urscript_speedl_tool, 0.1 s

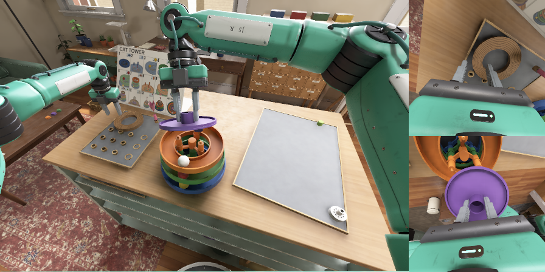R -43 277 343, 6 86 -50, 99 -12 -9, 34. L -432 490 638, -1 100 1, 100 1 0, 46. Base. Camera 560, 0 71 70, 100 0 0

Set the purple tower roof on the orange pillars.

speedl(in_tool([0.075, 0.004, 0.020, 0.17, 0.61, -0.06]), a=5) # right
rq_move(199) # right
speedl(in_tool([0.000, 0.000, 0.000, 0.00, 0.00, 0.00]), a=5) # left
rq_move(148) # left
set_base([0.000, 0.000, 0.00])
